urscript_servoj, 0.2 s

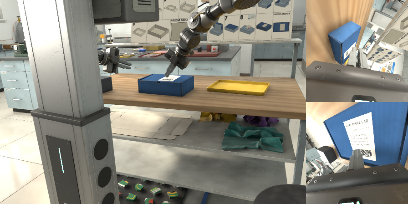R joints 77 21 -110 93 -33 0 -25, 493 -4 92, -2 58 -82, 3 -82 -58, 0. L joints 26 47 -101 132 64 -36 -63, 408 166 141, 83 -39 -39, 43 2 90, 7. Torso joints 836. Base. Camera -595 -582 331, 81 50 -29, 51 -86 -5
servoj([1.3361, 0.3602, -1.9197, 1.6164, -0.5772, 0.0029, -0.4302]) # right
rq_move(255) # right
servoj([0.4454, 0.8213, -1.7685, 2.3072, 1.1184, -0.6268, -1.1050]) # left
rq_move(240) # left
set_torso([0.836])
set_base([0.000, 0.000, 0.0000])

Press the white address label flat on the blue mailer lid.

servoj([1.3380, 0.3388, -1.9172, 1.5380, -0.5826, 0.0570, -0.4548]) # right
rq_move(236) # left
